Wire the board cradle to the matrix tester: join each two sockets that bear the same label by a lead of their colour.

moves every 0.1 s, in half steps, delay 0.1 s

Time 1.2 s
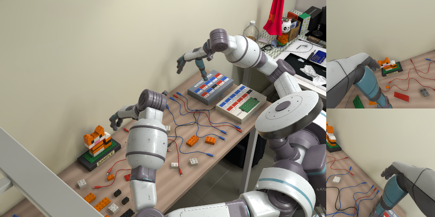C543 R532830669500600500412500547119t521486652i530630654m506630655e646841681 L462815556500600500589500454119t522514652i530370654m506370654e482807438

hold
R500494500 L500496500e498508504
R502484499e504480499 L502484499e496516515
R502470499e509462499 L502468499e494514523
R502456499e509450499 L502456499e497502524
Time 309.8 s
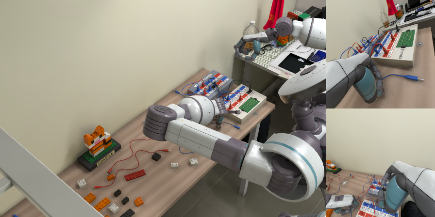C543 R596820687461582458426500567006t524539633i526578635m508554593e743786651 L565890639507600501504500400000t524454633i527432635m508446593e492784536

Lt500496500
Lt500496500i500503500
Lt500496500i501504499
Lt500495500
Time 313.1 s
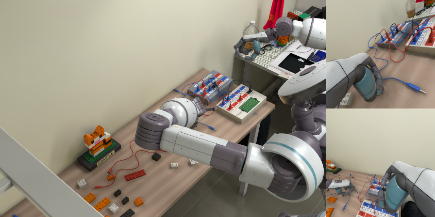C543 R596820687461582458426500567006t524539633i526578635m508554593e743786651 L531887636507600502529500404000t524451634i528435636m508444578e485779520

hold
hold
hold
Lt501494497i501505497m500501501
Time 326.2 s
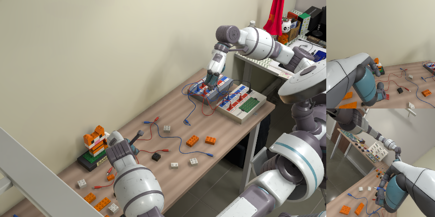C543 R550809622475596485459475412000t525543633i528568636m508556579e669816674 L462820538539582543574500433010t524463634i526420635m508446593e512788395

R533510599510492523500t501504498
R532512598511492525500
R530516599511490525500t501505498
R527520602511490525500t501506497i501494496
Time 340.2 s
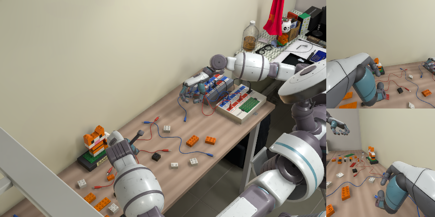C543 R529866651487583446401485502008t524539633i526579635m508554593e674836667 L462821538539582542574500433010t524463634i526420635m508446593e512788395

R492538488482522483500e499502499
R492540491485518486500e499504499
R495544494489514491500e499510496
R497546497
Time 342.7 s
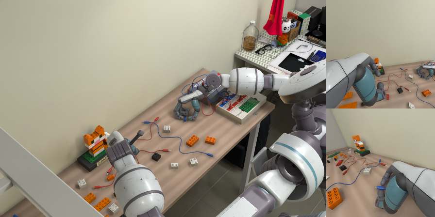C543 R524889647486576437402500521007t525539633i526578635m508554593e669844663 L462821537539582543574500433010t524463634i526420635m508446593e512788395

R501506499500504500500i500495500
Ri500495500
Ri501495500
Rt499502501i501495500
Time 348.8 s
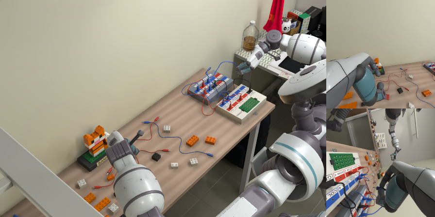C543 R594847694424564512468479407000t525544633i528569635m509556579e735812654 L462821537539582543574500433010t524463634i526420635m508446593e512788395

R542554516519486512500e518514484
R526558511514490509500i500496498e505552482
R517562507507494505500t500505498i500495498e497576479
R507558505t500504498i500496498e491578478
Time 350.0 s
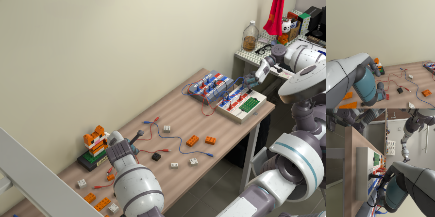C543 R603870697418556512479489403000t525544633i527569636m509556579e735830648 L462821537539582542574500433010t524463634i526420635m508446593e512788395

hold
R500504503503500506500
R500508506507500510500e499532484
R501512504507500510500e498542480
R501512504504500507500e495540483
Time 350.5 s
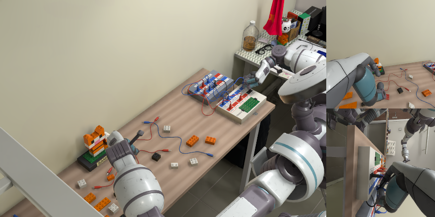C543 R603871698415551513480491403000t525544633i527569636m509556579e735835646 L462821537539582543574500433010t524463634i526420635m508446593e512788395

R500512503
R499510501
hold
hold
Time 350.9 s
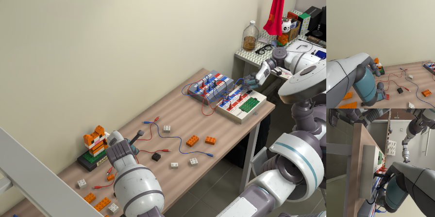C543 R602872698414549513480491402000t525544633i527569636m509556579e734838644 L462820537539582543574500433010t524463634i526420635m508446593e512788395

Rt500506498
Rt500505498
Rt500506498i501494497
Rt501508497i502492496
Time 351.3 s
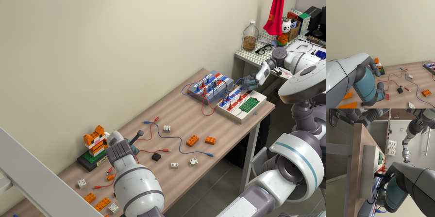C543 R603873698414549513480491402000t524544633i527569636m509556579e734838644 L462821537539582543574500433010t524463634i526420635m508446593e512788395

R500502500
R500504500i501492496
R500508500t501509496i501491495
R500510503t501511495i501489494
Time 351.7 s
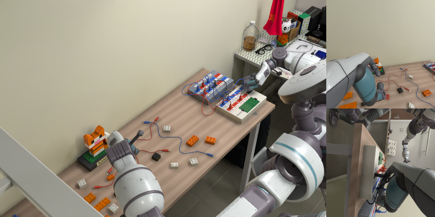C543 R603873698414549513480491402000t524544633i528569636m509556579e734838644 L462821537539582543574500433010t524463634i526420635m508446593e512788395

R499508501t502512494i502488493
R499504501t502513493i503486492
R500504500t502515492i503485491
Ri503484491
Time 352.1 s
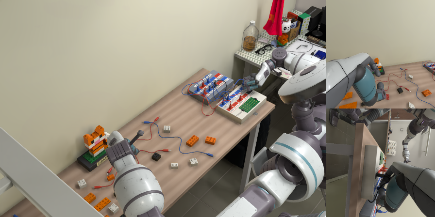C543 R603874699414549513480491402000t524545633i528569636m509556579e734839644 L462821537539582543574500433010t524463634i526420635m508446593e512788395

Rt502515492
hold
hold
hold
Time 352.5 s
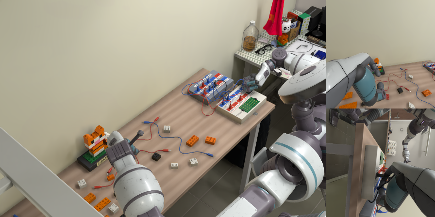C543 R603874698414549513480491402000t524545633i529569637m509556579e734839644 L462821537539582543574500433010t524463634i526420635m508446593e512788395

hold
hold
hold
R500508503
R500512503
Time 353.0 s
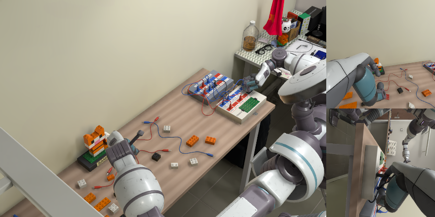C543 R603874699414549513480491402000t523545633i529569637m509556579e734839644 L462820537539582543574500433010t524463634i526420635m508446593e512788395

R500518503
R500522503
R500522503
R500522503
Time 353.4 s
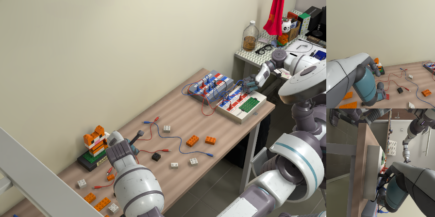C543 R603876699414549513480491402000t522545633i529569637m509556579e733840644 L462820537539582543574500433010t524463634i526420635m508446593e512788395

hold
R498518504
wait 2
R499506501
R500496500e507490502
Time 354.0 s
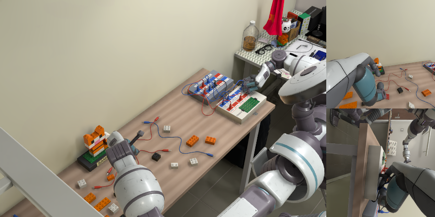C543 R603876699414549513480491402000t521546632i529569637m509556579e733841644 L462820537539582543574500433010t524463634i526420635m508446593e512788395

R500494500t505510495i501489492m500499503
Rt503501499i499499496m500498509
Rt502495501i498507499m500500510
Rt502494501i498508499m500500508
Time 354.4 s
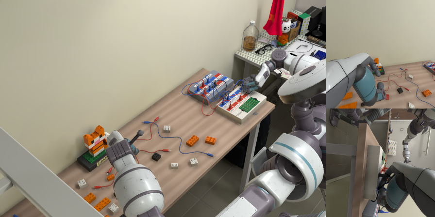C543 R603876699414550513480491402000t523545632i528570635m509554585e734839644 L462820538539582542574500433010t524463634i526420635m508446593e512788395

Rt501493501i498508500m500500506
Ri499503500
Rt501497500
Ri500499500
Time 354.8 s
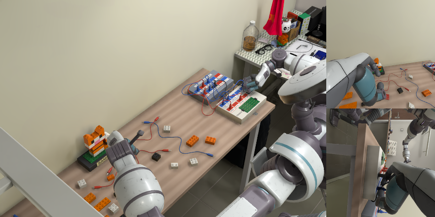C543 R603875699414549513480491402008t524538633i526578635m509554593e734839644 L462820538539582542574500433010t524463634i526420635m508446593e512788395

Ri500499500
hold
Rt500500501
hold
Rt500501501
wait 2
R500496500t499500500 L502506511500498500500t500499500i500501500
R501490499t499500500 L504512523
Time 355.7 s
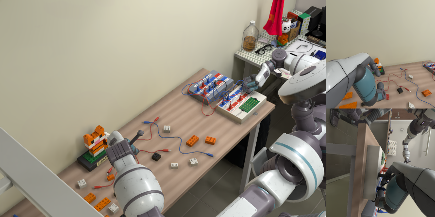C543 R603875699414549513480491402007t524539634i526577635m509554593e734839644 L462821538538582543574500433009t524463634i526420635m508446593e512788395

R506484500 L509520540500498500500
R510478499e507500493 L514528557501496499500
R517472498e509510486 L520536576501494499500
R524470497e516502485 L524538589503494500500e457468554
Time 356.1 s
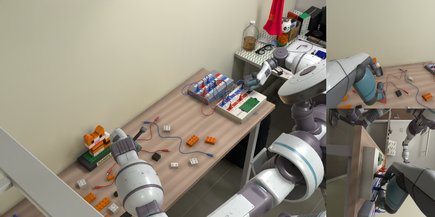C543 R605870698414549514480491402007t524539634i526577635m509554593e735839643 L464826550538581544576500435008t524462634i526421635m508446593e506785401

R531464496 L525538593503494500500e453464564
R534454496497502500500 L525534596503494500500e452464570
R532452493495506497500 L525536596501494499500
R524452494489508497500 L523536595501492499500
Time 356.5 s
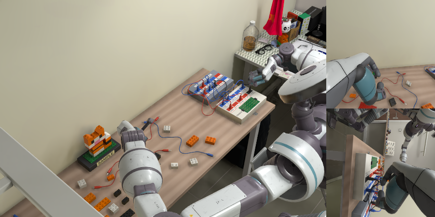C543 R612862697415551514477490403007t524539634i526577635m509554593e742834641 L470834570537580546578500438008t524462634i526421635m509446593e496777416

R513458496482514495500 L523532592503492500500
R503466497478518493500 L524532589503494500500e460484587
R499472496475520490500 L522534590503494500500e463488587
R497474497474520491500e514474501 L522536593503494500500
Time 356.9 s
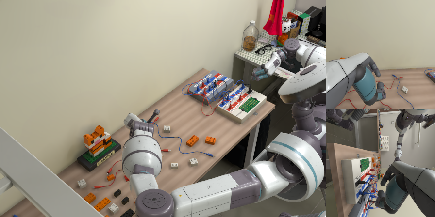C543 R613854697420557517465477409007t524539634i526577635m509554593e745829640 L474841589536579549581500441008t524462634i526421635m509446593e487774434

R496478498474522491500 L523540595501492499500
R494470500474522491500 L523532598503492500500
R495480497472522490500 L523544592501492499500
R493474498472524490500 L523542592503494500500
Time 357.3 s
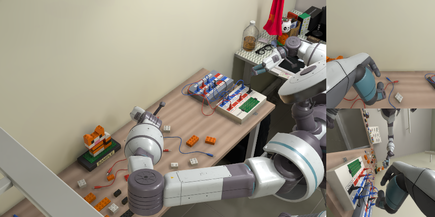C543 R612849696427566516449463422007t524539634i526577635m509554593e748824640 L480849609534579551584500445008t524462634i526421635m509446593e481777455

R493474498472524490500 L519544587503494500500
R493474495471522491500e511472501 L520546582503494500500e488542586
R492476497471522491500 L520550582503492500500e492544587
R492474497472524490500 L520556582503492500500e497552589
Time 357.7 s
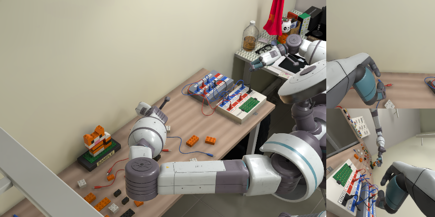C543 R611844695435575513434453441007t524539634i526577635m509554593e750817640 L484859627533578554586500448008t524462634i526421635m509446593e478785474

R492476497474522491500 L517564576503492500500e500556578
R490478495474522491500 L515568565503494500500
R490478495474522491500 L510566547501494499500
R490478495472522490500 L505564530
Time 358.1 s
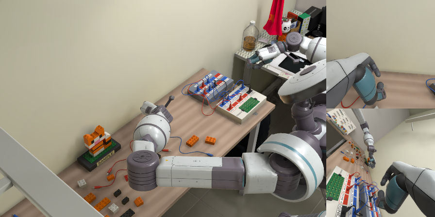C543 R609840695443582508422449463007t524539634i526577635m509554593e752812640 L488872641531577556587500451008t524462634i526421635m509446593e478797489

R488478495472522490500 L502554514
R488476495472524490500 L500544503e505534509
R488478495472524490500 L499528499e503518503
R488478495474524489500 L499518499e501512501
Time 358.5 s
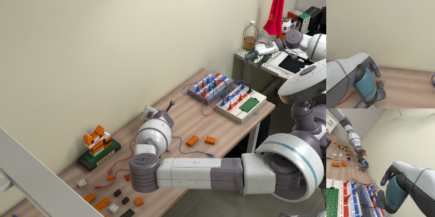C543 R607835693450586499414450488007t524539634i526577635m509554593e752806642 L488882643531577556588500452008t524462634i526421635m509446593e480804492

R488480495474524489500 L500510500e501508501
R488482495472524490500 Le501506501
R485482495472522490500
R485484495474522491500
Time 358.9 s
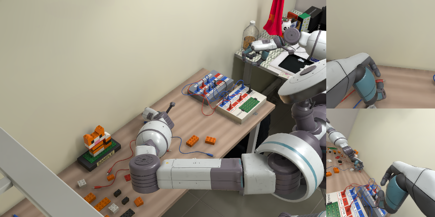C543 R604831692456589489411457512007t524539634i526577635m509554593e751801644 L488883643531577556588500452008t524462634i526421635m509446593e480805492

R485482495474522491500
R486484494472522490500
R486482494472522490500
R485484495472524490500
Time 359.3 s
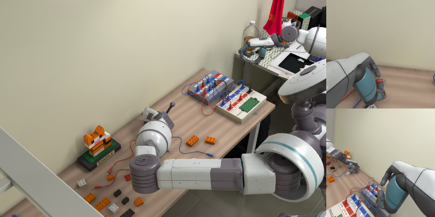C543 R601828690459589478412468534007t524539634i526577635m509554593e749797646 L488883643531577556588500452008t524462634i526421635m509446593e480805492

R485482495472524487500
R486484494472524487500
R488484495472522490500
R488484495474522491500
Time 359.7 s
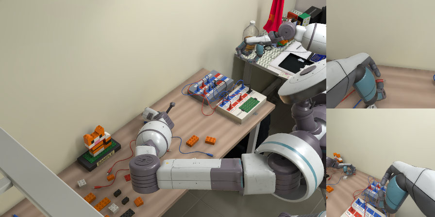C543 R598824688462586466417484554007t524539634i526577635m509554593e746793649 L488883643531577556588500452008t524462634i526421635m509446593e480805492

R490484498476520492500
R492486497479518492500
R493488498486514494500
R496492498490508495500
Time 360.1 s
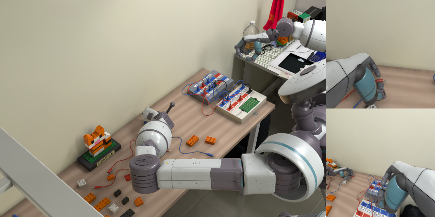C543 R596821687461582459425497566007t524539634i526577635m509554593e744790651 L488883643531577556588500452008t524462634i526421635m509446593e480805492

hold
R500500500
hold
hold
L498504510497498503500
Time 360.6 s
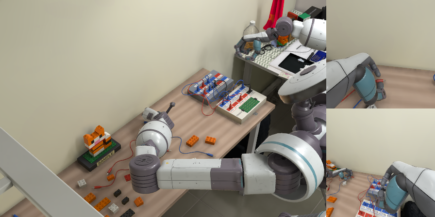C543 R596820687462582458425500567007t524539634i526577635m509554593e743789651 L488883643531577556588500452008t524462634i526421635m509446593e480805492

L499508520493496504500
L500514527488494505500e506488551
L498518528487494506500e507488553
L499520517e505496533
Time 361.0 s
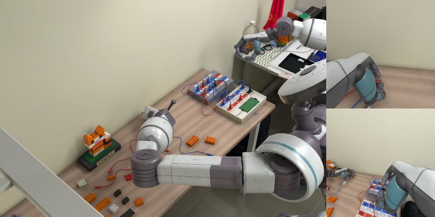C543 R596820687462582458425500566007t524539634i526577635m509554593e743789651 L487886648526581552590499455008t524462634i526421635m509446593e481803500

L498522504499498501500
L495516494509500498500
L495510491516500494500
L492508488513500494500
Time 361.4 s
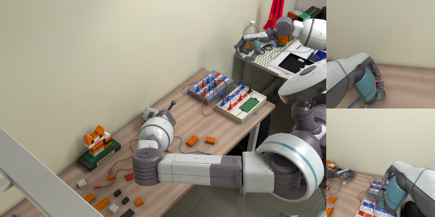C543 R596820687462582458425499566007t524539634i526577635m509554593e743789651 L487889648527579555590500456008t524462634i526421635m509446593e481808499

L493508490507500496500
L496506496
L499508499
hold
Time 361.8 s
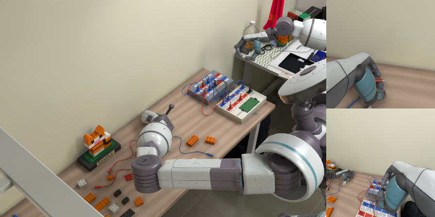C543 R596820687462582458425499567007t524539634i526577635m509554593e744789651 L486890647528577558590500456008t525462633i526421635m509446593e481810496

Lt499501500
L500506500
Lm500499500
hold
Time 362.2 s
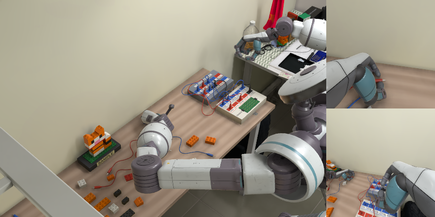C543 R596820687462582458425499566007t524539634i526577635m509554593e743789651 L486890647528577558590500456008t525462633i526421635m509446593e481811496

L500502500
L500498497t498501500
L500498492500502500500m500500501
L499500487500504500500
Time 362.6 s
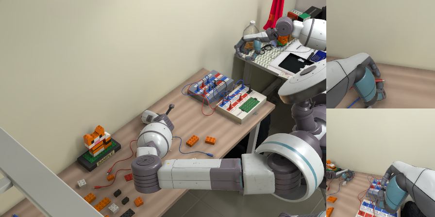C543 R596821687462582457425500566007t524539634i526577635m509554593e743789651 L486890646529577557590500455009t523463633i526421635m509445593e481810495

L499504490500504500500t501500500e498492491
L500506494e499496499
hold
L500506500
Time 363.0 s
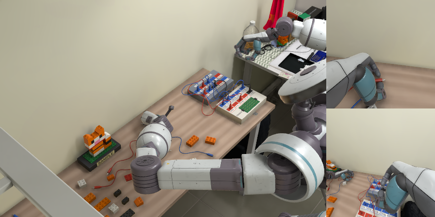C543 R596821687462582458425499566007t524539634i526577635m509554593e743789651 L486890644530577557589500454009t525463633i526421635m509445593e481809494

hold
Lm500501500
Lt499500501
hold
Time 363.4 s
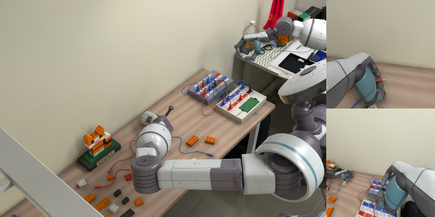C543 R596820687462582458425499566007t524539634i526577635m509554593e743789651 L486890644530577557589500454009t525463633i526421635m509446593e481809494

hold
hold
L500502500
L499498499
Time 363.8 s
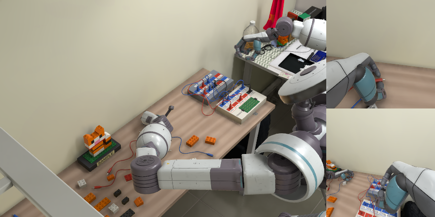C543 R596820687462582458425499566007t524539634i526577635m509554593e743789651 L486890644530577557589500454008t525462633i526421635m509446593e481809494

L499498496500496500500t498500501
L499500490503492500500m500499500
L499504490t500501500
L499508493500496500500t500501499
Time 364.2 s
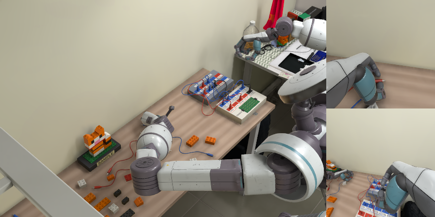C543 R596820687462582458425499566007t524539634i526577635m509554593e743789651 L486890643528576558590500457008t524462634i526421635m509446593e481811492

L499508499
hold
hold
hold
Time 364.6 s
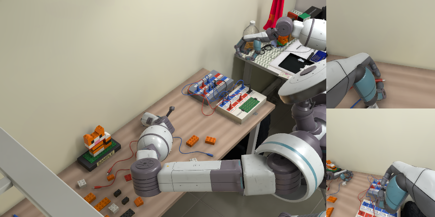C543 R596820687462582458425499566007t524539634i526577635m509554593e743789651 L486890643527577558591500458009t525463633i526421635m509445593e481811492

Lm500500501
Lt499501501
hold
hold
hold
